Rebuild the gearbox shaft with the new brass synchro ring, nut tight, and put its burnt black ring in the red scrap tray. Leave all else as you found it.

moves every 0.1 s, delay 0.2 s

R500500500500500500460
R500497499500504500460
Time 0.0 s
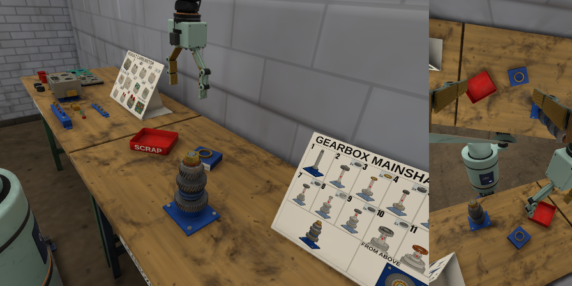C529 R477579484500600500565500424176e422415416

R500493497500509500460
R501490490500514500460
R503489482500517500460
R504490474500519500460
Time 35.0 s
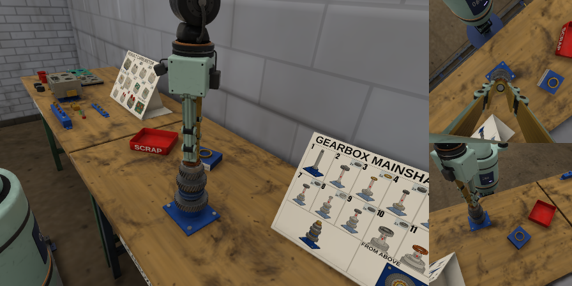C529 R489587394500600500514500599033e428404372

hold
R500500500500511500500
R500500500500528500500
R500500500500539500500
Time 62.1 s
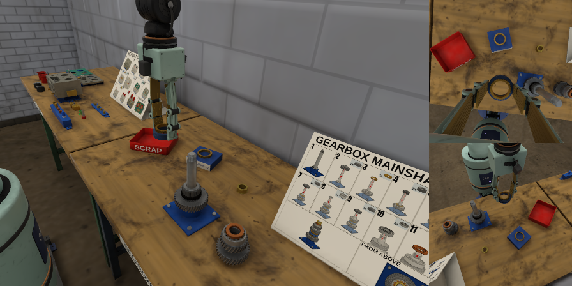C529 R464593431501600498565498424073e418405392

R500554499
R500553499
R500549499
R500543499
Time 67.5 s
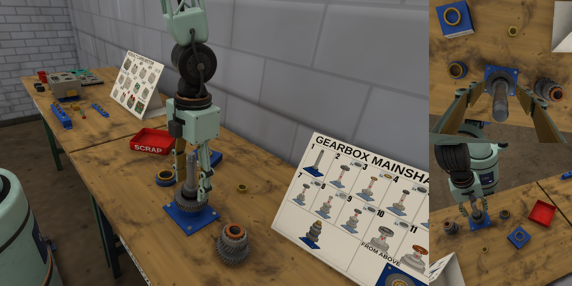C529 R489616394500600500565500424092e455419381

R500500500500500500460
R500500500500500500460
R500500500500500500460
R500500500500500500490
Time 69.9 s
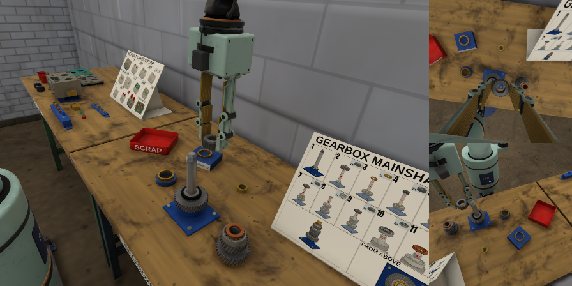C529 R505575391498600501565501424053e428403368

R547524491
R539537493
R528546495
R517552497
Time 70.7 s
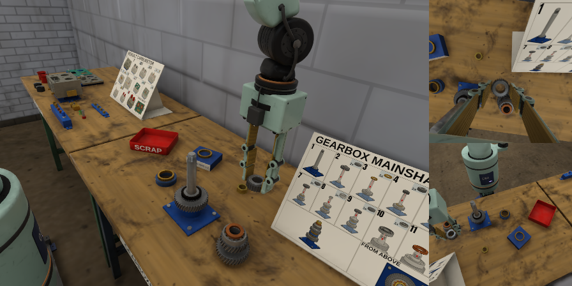C529 R533604385499600500565501424053e464423370

R499554500
R499547500
R499536500
R499524500
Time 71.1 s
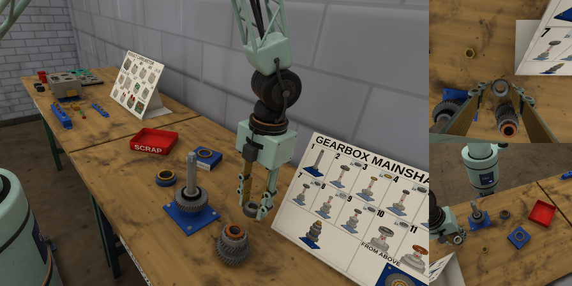C529 R533627385499600500565500424053e479436373

R499515500
R499508500
R499502500
hold
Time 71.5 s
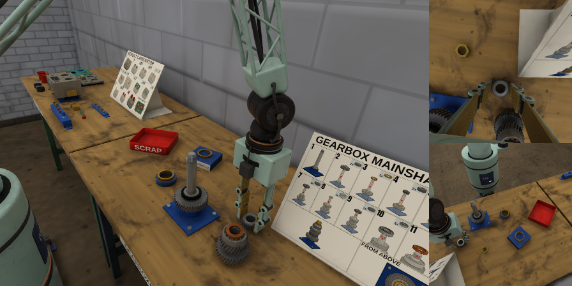C529 R533637385500600500565500424053e486444375

hold
R500501500500500500532
hold
hold
hold
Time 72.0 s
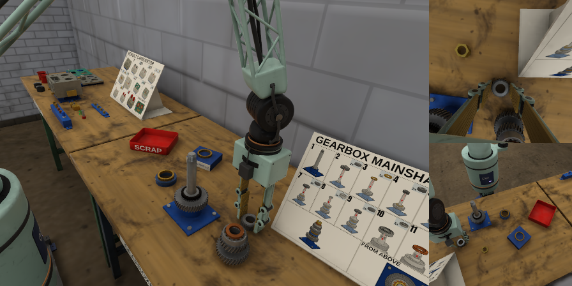C529 R533637385500600500565500424053e487444375

hold
hold
hold
hold
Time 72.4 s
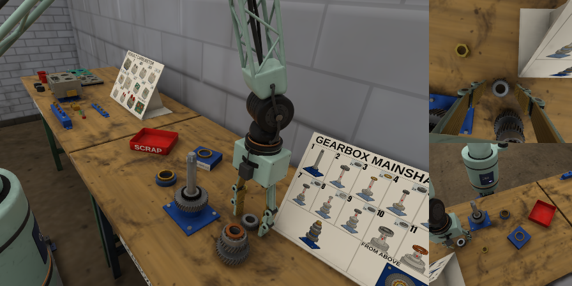C529 R533637385500600500565500424085e487444375

R500495500
R500485500
R500471500
R500459500
R500451500
R500447500
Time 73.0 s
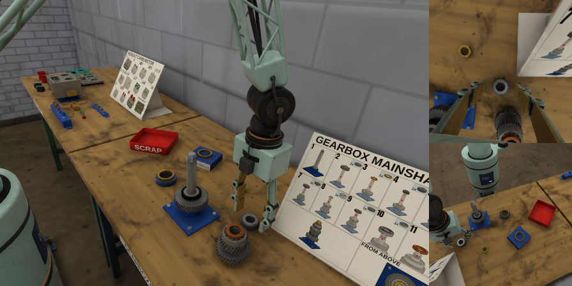C529 R533631385501600500565500424085e483440374

R499445501
R498445501
R494446501
R487448502
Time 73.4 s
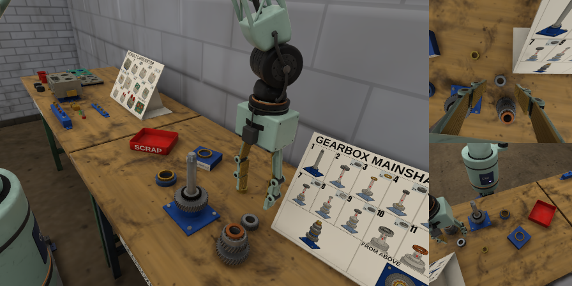C529 R532609385501600500565499424085e468426371

R477454504
R466461507
R457473508
R450485509
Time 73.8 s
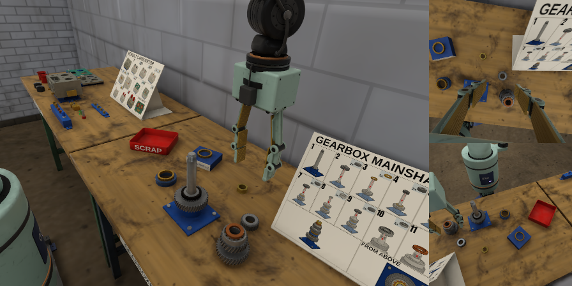C529 R527588386502600500565499424085e450414369

R447494510
R445498510
R449504509
R459512507
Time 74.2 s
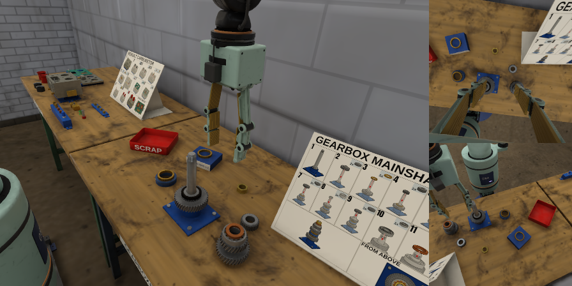C529 R508580390502600500565498424085e432405369

R472525505
R485540502
R495551502
R499555501
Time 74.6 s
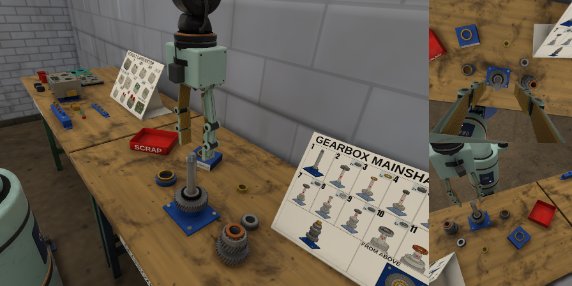C529 R490584394502600499565498424085e426403371

R499551500
R499546499
R500537500
R500526500
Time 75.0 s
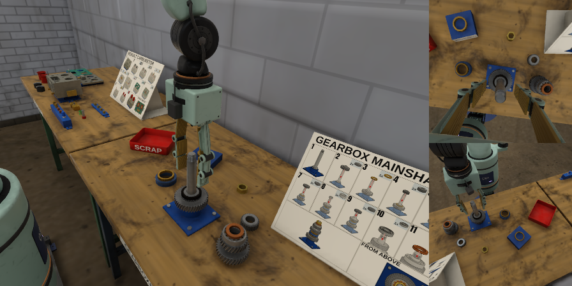C529 R489606394500600499565500424085e446413378

R499515500
hold
hold
hold
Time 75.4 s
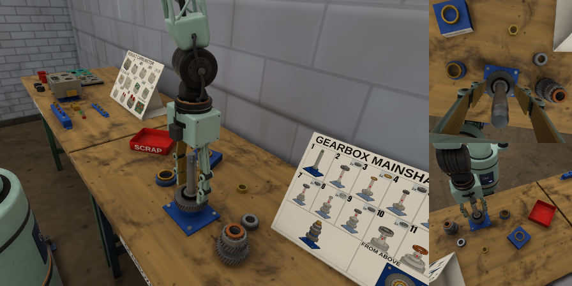C529 R489619394500600500565500424085e457421382

hold
R500500500500500500460
R500500500500500500460
R501500500500500500460
R500500500500500500460
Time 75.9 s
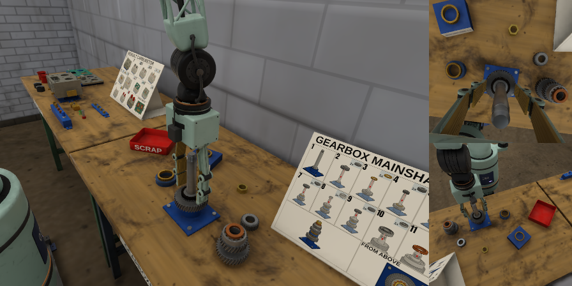C529 R489619394500600500565500424085e457421382

R500500500500500500460
R500501500500500500490
R500495500500500500490
R500486500500498500490
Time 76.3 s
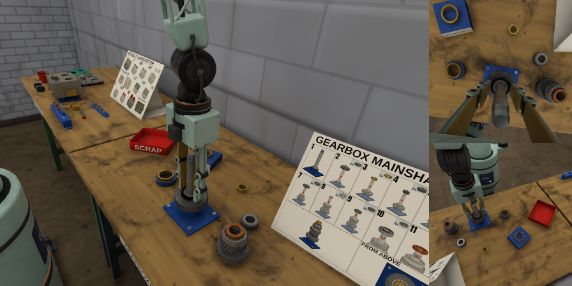C529 R489619394500600500565500424057e457421382

R500473500500497500500
R500462500500497500500
R500456500500497501500
R500455500500496501500
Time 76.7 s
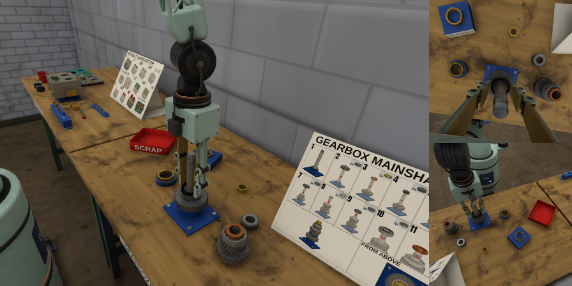C529 R489613394501600500567500425057e452417380

R500456500500496501500
R500455500500496501500
R499457502500497501500
R497461507499497501500
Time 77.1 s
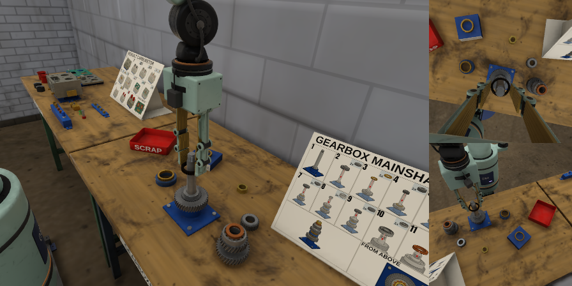C529 R489594394501600500570500429057e434407374

R492470518499497501500
R484482532500496500500
R478492543500496501500
R475498548501496501500
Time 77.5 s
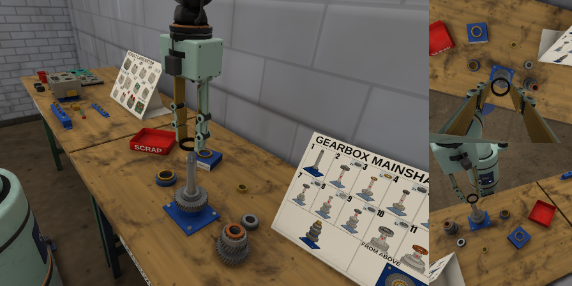C529 R487578397501600500574499432057e419400370

R475500549502497501500
R474501550502496502500
R473500550502496502500
R474501550503496502500
